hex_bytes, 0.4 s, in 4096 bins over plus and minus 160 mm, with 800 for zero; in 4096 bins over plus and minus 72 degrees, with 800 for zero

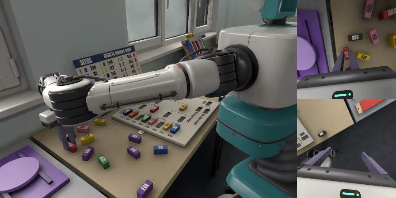R 585 314 991, 0 100 0, 95 0 30, 128. L -327 468 588, 0 100 0, 51 0 86, 20. Base. Camera 488, -2 43 90, 100 4 0

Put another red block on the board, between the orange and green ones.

8008008008008008000007B18A75A880080179EFFF800800800
